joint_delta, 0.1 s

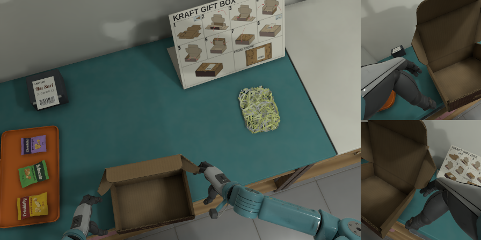R joints 26 52 -46 127 24 -59 70, 431 -164 103, 4 37 -93, 100 -3 4, 83, tips 15 -2 125, 21 96 126, 4 96 126. L joints 19 46 -35 125 28 -60 57, 437 161 104, 4 -38 -93, -100 3 -5, 83, tips 15 2 124, 21 -96 125, 4 -96 125. Torso joints 330. Base. Camera 185 -13 1338, 36 -12 -93, -30 -95 0

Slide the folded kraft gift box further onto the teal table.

R446453490496389477555501t500500500i500500500 L523474465425523553436501t500500500m500500500 B500500500
